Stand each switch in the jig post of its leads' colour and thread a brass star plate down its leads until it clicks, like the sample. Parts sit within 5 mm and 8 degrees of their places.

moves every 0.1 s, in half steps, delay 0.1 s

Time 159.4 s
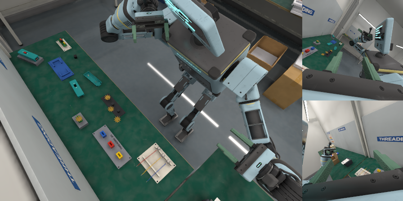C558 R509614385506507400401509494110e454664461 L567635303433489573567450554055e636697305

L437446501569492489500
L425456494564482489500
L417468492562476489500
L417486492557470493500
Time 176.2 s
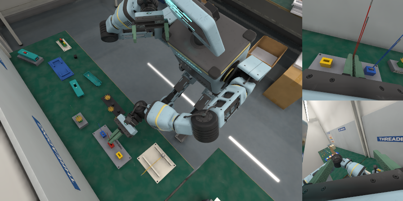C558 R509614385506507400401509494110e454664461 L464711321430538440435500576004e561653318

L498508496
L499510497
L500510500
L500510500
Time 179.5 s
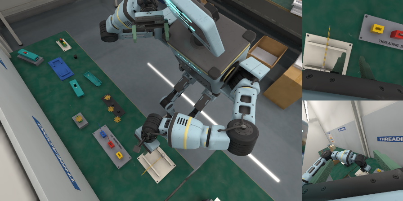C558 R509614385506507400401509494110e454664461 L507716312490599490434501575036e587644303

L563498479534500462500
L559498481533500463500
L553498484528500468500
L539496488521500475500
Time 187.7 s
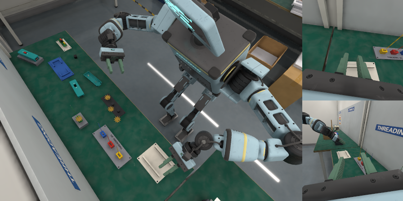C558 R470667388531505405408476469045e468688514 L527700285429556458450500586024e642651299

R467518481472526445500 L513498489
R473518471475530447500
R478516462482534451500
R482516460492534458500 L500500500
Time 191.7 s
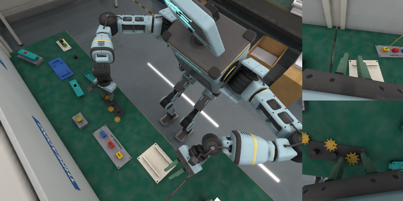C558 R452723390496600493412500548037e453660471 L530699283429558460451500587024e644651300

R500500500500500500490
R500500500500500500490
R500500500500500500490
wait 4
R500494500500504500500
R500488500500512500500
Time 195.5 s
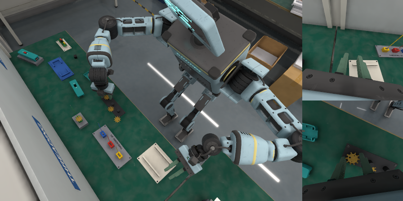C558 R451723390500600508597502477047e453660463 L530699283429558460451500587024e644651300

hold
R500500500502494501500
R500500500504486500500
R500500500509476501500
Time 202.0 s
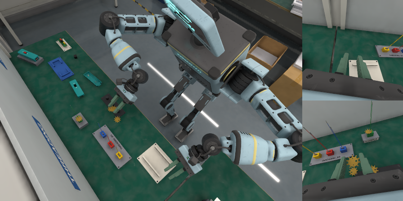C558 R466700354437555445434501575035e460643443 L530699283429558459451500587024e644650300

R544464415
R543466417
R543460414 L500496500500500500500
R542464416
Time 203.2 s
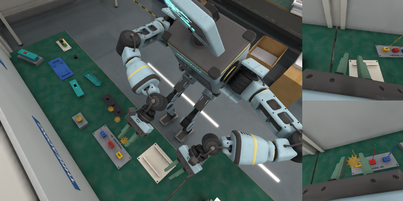C558 R482683311437555445435501576035e484642411 L530699283429558460451500587024e644651300

hold
hold
R495500493
R487498486501500503500
R481498477e513502489
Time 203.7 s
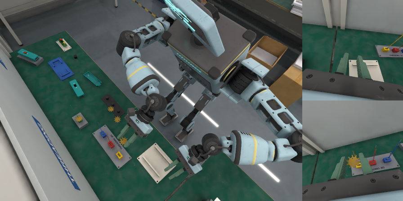C558 R481683310437555445435501576035e485642410 L530699283429558460451500587024e644651300

R478498474501500503500e516500488
R479498476
R482502483499500502500
R490506490
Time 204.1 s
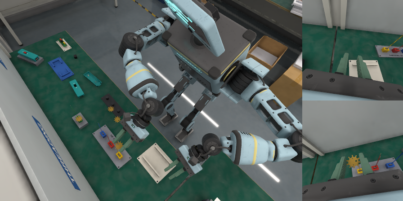C558 R477683305436554446435499576035e488643408 L530699283429558460451500587024e644651300

R496506495
R498510499
R498512499
R497516501
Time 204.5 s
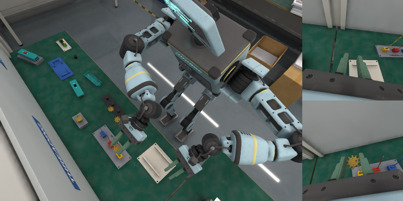C558 R476684304436554445435499576035e488645407 L530699283429558460451500587024e644651300

R498518503
R498522503
R499526502
R500542500
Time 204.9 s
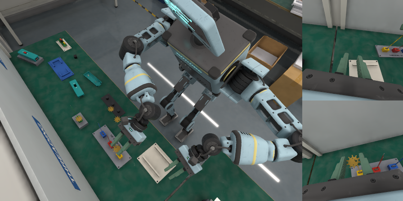C558 R475689304436554445435499576035e487647407 L530699283429558460451500587024e644651300

R500556500
R498566499
R498572499
R497570501
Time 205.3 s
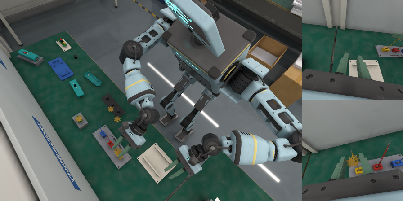C558 R475702304436554445434499575035e487656406 L530699283429558460451500587024e644651300

R497560501e507528492
R500544500
R502526501
R500512500
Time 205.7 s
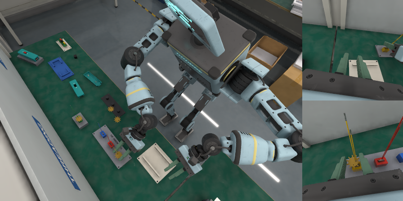C558 R475713304436554445434499575035e488661405 L530699283429558460451500587024e644651300

hold
hold
R502500501
R504502500
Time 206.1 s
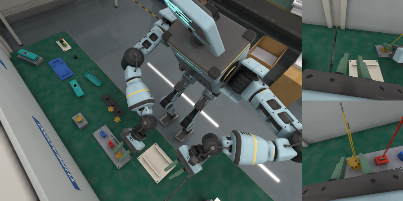C558 R475714304436554445434499575035e488661405 L530699283429558460451500587024e644651300

R504504500499500502500
R503508502
R502510501
R500512500
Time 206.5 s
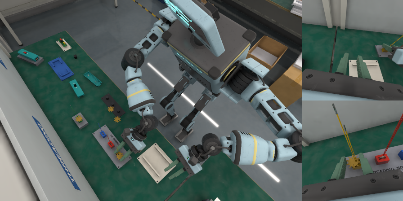C558 R476715304436553444434499575035e489662405 L530699283429558460451500587024e644651300

hold
R500504500501500498510
hold
hold
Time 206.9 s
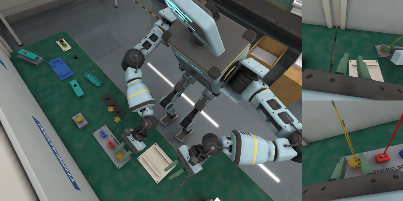C558 R476717304436553445434499575043e489662405 L530699283429558460451500587024e644651300

hold
R498498499
R500486500
R499472502
R498478508501498498500
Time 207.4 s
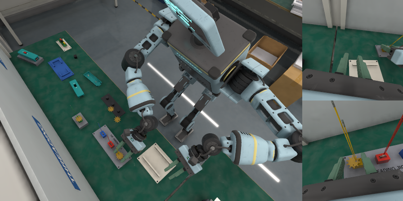C558 R476715304436554445434499575045e488661405 L530699283429558460451500587024e644651300

R497492512502498497500
R498500511
hold
hold
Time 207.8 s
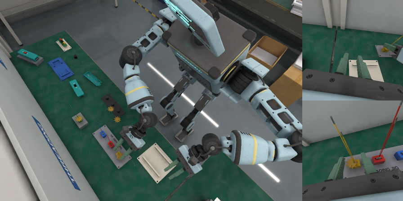C558 R475713306438555445433500575045e486659407 L530699283429558460451500587024e644651300

hold
R500500500500500500464
hold
hold
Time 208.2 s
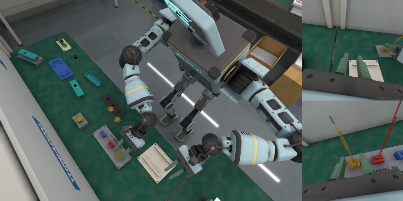C558 R475713306438555445434500575023e486659407 L530699283429558460451500587024e644651300

hold
hold
hold
R500502500501500498500
R498508499502500497500
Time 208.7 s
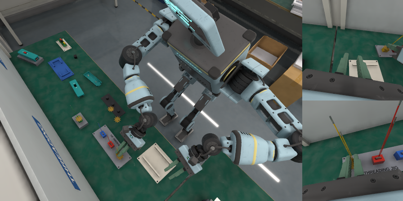C558 R475713306438556445433500575008e486659407 L530699283429558460451500587024e644651300

R498514499502500497500
R501516498
R501516498
R500516500
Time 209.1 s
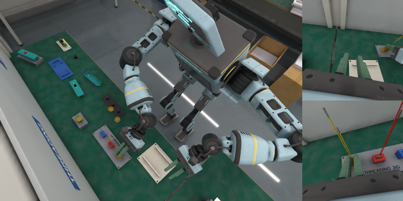C558 R475715306438556445434500575008e486661407 L530698283429558460451500587024e644651300

R499522502
R499526502
R501528503
hold
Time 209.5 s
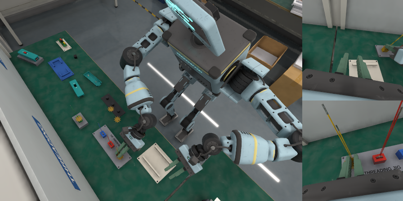C558 R475715306438555444434500575008e486662407 L530698284429558460451500587024e644651300

hold
R502514501
R503502502
R503496502505500496500
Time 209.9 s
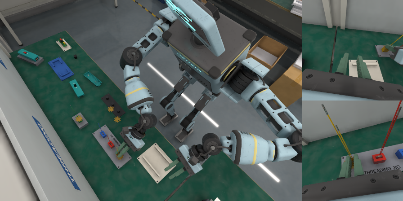C558 R475715306438556445433500575008e486661407 L530699283429558460451500587024e644651300

R506490506503500495500
R514480515502502497500
R521474524502504497536
R521476531500512493500e494472506
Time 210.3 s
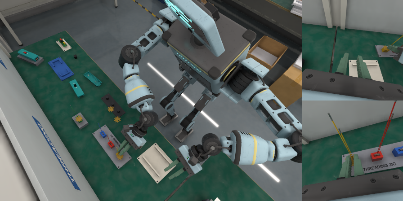C558 R478712309439559447435501576011e485658408 L530699283429558460451500587024e644651300

R516480537497520489500e495476504
R507490536496528484500e494496503
R495500536495536481500e497504501
R489504535493542480500e500506500
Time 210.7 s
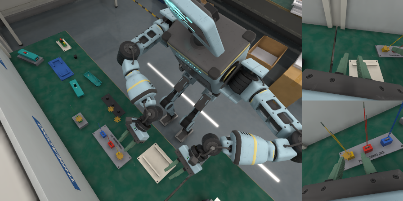C558 R480709317436564458452510587044e483656409 L530699283429558460451500587024e644651300

R486504536491544479500
R488512537491544479500 L500504500
R487508534493542480500
R487508534494542478500
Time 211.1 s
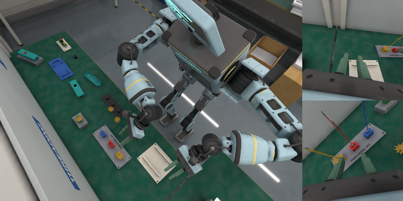C558 R477711325436572474486522597044e482658410 L530699283429558460451500587024e644651300

R489506535491544479500
R490506533491544479500
R490506533491542479500
R490508533491542479500
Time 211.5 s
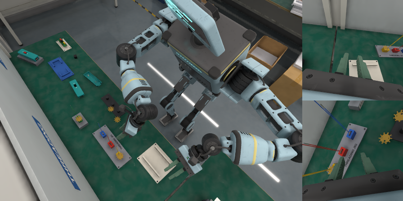C558 R474712333443581489522528593044e480661412 L530699283429558460451500587024e644651300

R492508534493542480500
R490506533493542480500
R491506532491544479500e483506518
R491506532492544477500
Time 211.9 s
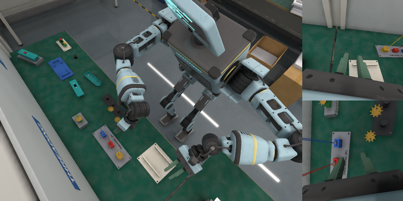C558 R472714340455589500556528578044e476663415 L530699283429558460451500587024e644651300

R491504532492542477500
R494506531491542479500
R494506531493542480500
R492506530491542479500
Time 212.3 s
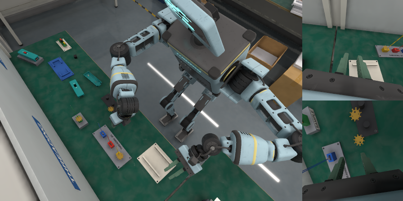C558 R471715347472596506582521553044e472667420 L530699283429558460451500587024e644651300

R492504530491544479500
R492504530491544479500
R494504527491540479500
R493504524493536480500
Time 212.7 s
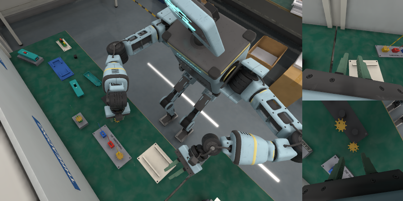C558 R469716354490599505597509522044e467671428 L530699283429558460451500587024e644651300

R492502521496532484500
R495502516497524489500e487504523
R499502509497514494500
R500500504
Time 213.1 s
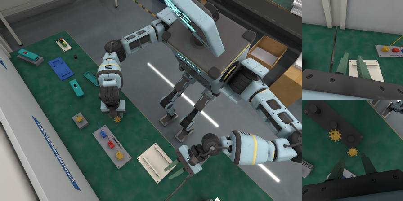C558 R468717357500600503600500504044e464673433 L530699283429558460451500587024e644651300

hold
R500500500500500500500
hold
R500502500
R501508498503500499500
R501516498
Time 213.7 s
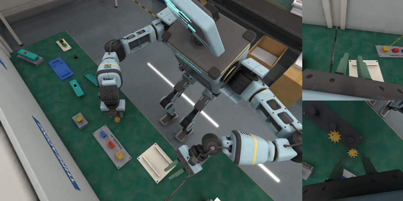C558 R468717358500600503600500503044e464673433 L530699283429558460451500587024e644651300

R501528498503500499500
R499536497503500502500
R501534498
R500528500
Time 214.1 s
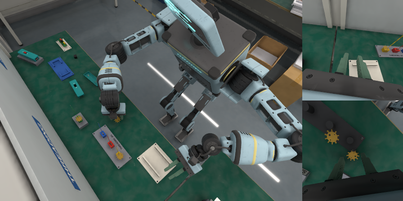C558 R468724357500600505600500503044e465676432 L530699283429558460451500587024e644651300

R500520500
R498512499
hold
R500502500
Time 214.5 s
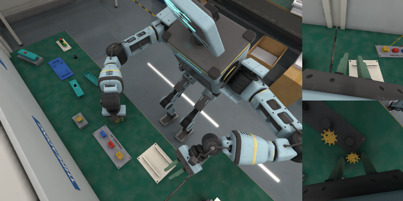C558 R468727357499600505600500503044e466678432 L530699283429558460451500587024e644651300

R500502500501500498460
R500502500501500498460
R500502500500500500460
R502502501500500500490
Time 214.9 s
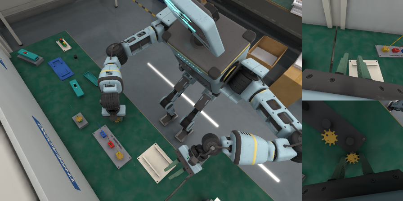C558 R468727357500600505600500503035e466678432 L530699283429558460451500587024e644651300

R502502501500500500490
R502502501501500498490
R500502500
R500502500500500500500
hold
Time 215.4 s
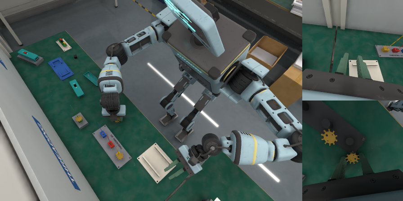C558 R468727357500600506600500503035e466678432 L530699283429558460451500587024e644651300

hold
hold
R500492500
R500480500500498500500
R499468502498488499500
